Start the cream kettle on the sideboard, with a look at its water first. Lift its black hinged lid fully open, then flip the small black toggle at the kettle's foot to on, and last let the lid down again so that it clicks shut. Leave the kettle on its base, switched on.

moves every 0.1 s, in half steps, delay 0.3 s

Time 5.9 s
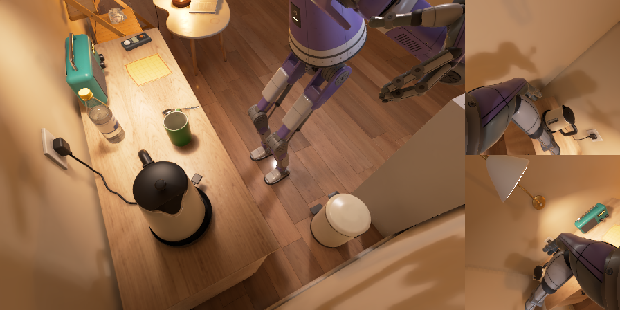C559 R482524416517524404410543494096t515488623i521606624m504606625r487607622e454542509 L559562333410542510495466594096t515512623i521394624m504394625r487393622e634598375

hold
Lm500502500
Li498500500m500519499r500511501
Li496500500m500544485r500542494
Li495500500m502555462r502563467
Lm502541456r503551448
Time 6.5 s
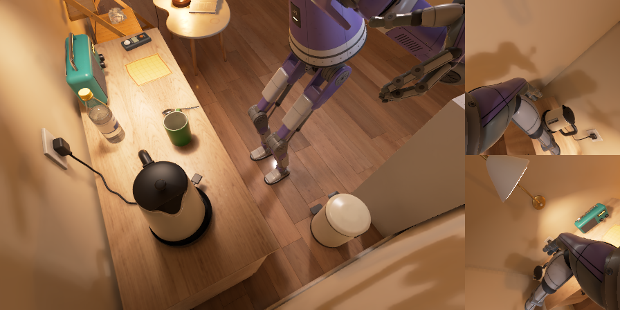C559 R482524416517524404410543494096t515488623i521606624m504606625r487607622e454542509 L559562333410542510495466594096t515512623i521394624m504395625r487393622e634598375

Li498500500m502518469r503524456
Lr501504478
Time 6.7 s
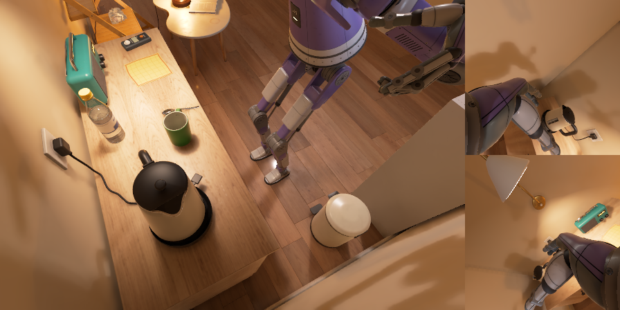C559 R482524416517524404410543494096t515488623i521606624m504606625r487607622e454542509 L559562333410542510495466594086t515512623i518395624m504427618r487422620e634598375

Lm500501494r500501493
Li500501500m500500495r500499495
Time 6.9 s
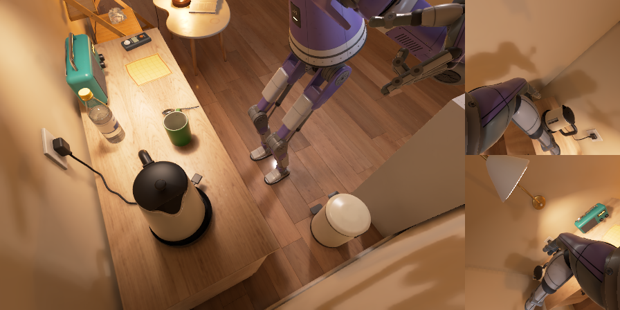C559 R482524416517524404410543494096t515488623i521606624m504606625r487607622e454542509 L559562333410542510495466594072t515512623i516396624m506455585r490459581e634598375

L493504498499502498500t500494501i500506501r500499497
L481510493496504498500t500489501i500511501
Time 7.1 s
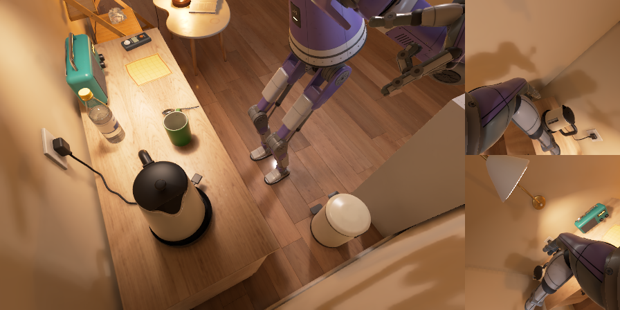C559 R482524416517524404410543494096t515488623i521606624m504606625r487607622e454542509 L559562333410542510495466594072t515512623i516395624m506456579r490460570e634598375

L457520484493506498500t500488501i500515501
L434532476492506499500t500487500i500514500
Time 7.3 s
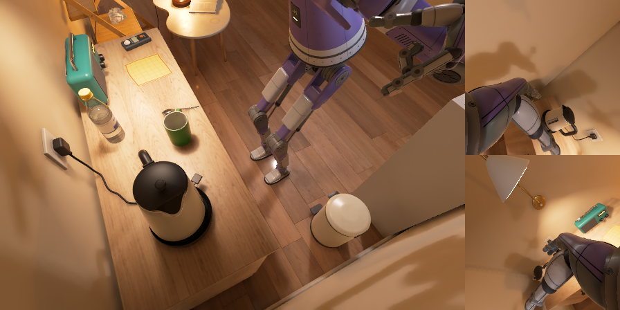C559 R482524416517524404410543494096t515488623i521606624m504606625r487607622e454542509 L559562333410542511495466594071t515512623i516396624m506456575r490460567e634598375

L417542469490508498500t500487500i500513500
L409546463489508499500t500487500i500513500
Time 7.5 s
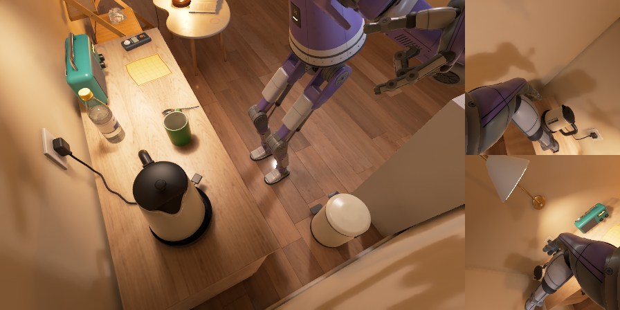C559 R482524416517524404410543494096t515488623i521606624m504606625r487607622e454542509 L556564332411543511497468595059t515504624i516404625m506456574r490460566e634598374

L405546458489508499500t500487500i500511500
L405546458490508498500t500489500i500505500
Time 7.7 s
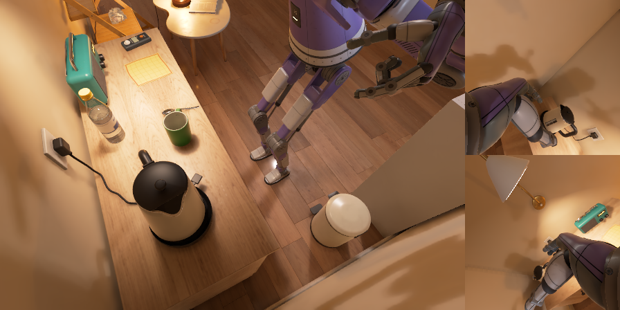C559 R482524416517524404410543494096t515488623i521606624m504606625r487607622e454542509 L549567329411544513499471596047t515497624i516413625m506456574r490460566e633598372

L405546458490508498500t500501500
L407546457489506499500t500495499i500509499m500500499r500500499
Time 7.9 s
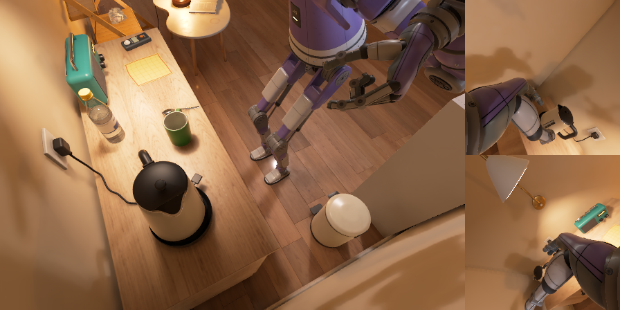C559 R482524416517524404410543494096t515488623i521606624m504606625r487607622e454542509 L539572325412545514502475597035t515489624i516421625m506456574r490460566e631598368

L408546455489506499500t499500500i499502500m501500500r500501500
L407546454489506499500t500495500i500504500m501500500r500500499e463464439
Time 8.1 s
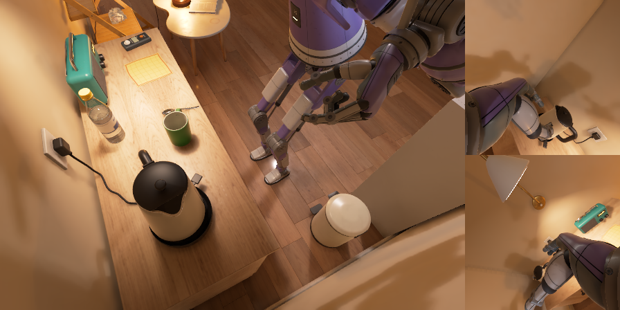C559 R482524416517524404410543495096t515488623i521606624m504606625r487607622e454542509 L529577321413546516506478597026t515482624i516425625m506456574r490460566e629596363

L407548454490508498500t501486498i501511498m500500498r500500498e459458438
L408548455490508498500t500499500i500498500m499500501r500499500e450452437
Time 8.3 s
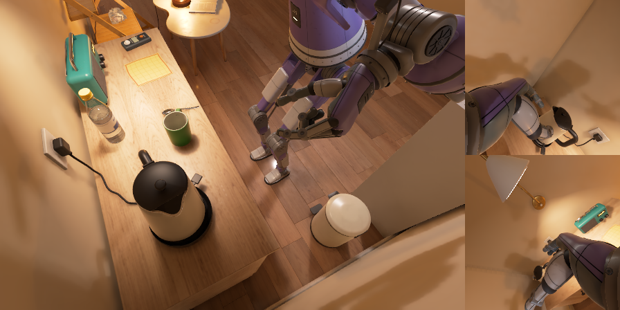C559 R482524416517524404410543495096t515488623i521606624m504606625r487607622e454542509 L520581317413547516508481598025t515482624i516429625m506456574r490460566e626594357

L408550458487506498500r500500501
L408552458487506498500
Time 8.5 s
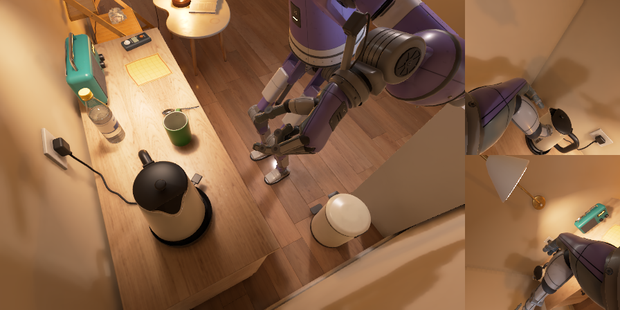C559 R482524416517524404410543495096t515488623i521606624m504606625r487607622e454542509 L510586312414548517511485598022t515480624i515429625m507456574r490460566e622590351

L412552463490506498500
L413554467490508498500
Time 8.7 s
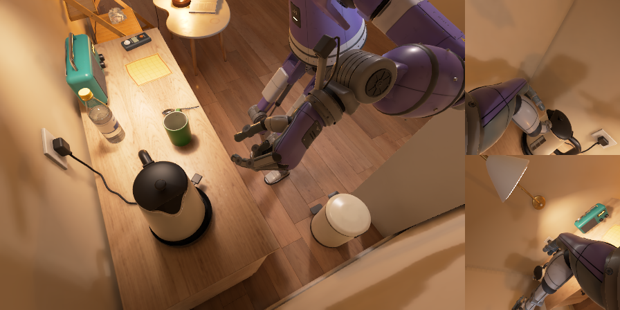C559 R482524416517524404410543495096t515488623i521606624m504606625r487607622e454542509 L501591307415550518514488598016t515475624i516432625m506457574r490459565e617585344

L425552478489508499500
L440544486489508499500
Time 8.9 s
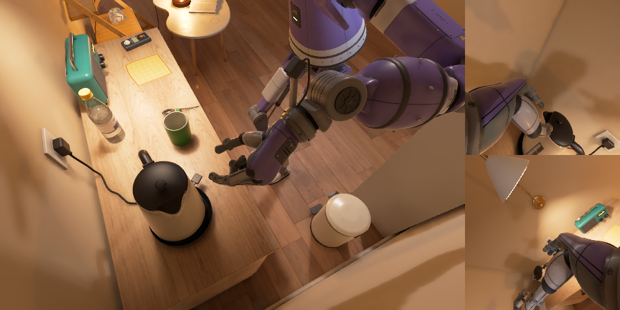C559 R482524416517524404410543495096t515488623i521606624m504606625r487607622e454542509 L492597303416551519517492598023t515479624i515427625m506456575r490460566e611580338

L461534494490506498500
L475524498493504498500
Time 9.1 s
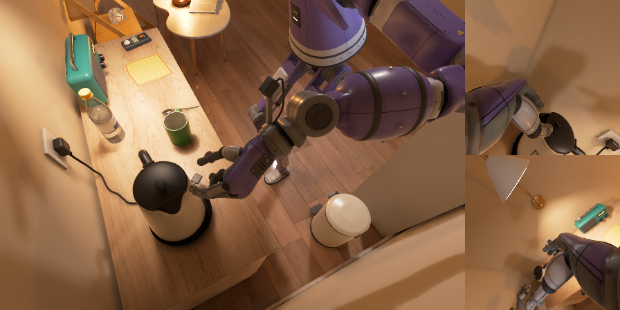C559 R482524416517524404410543495096t515488623i521606624m504606625r487607622e454542509 L483602301417553520520495598023t515480624i515426625m506456575r490460566e603573332

L487512501
L494504500
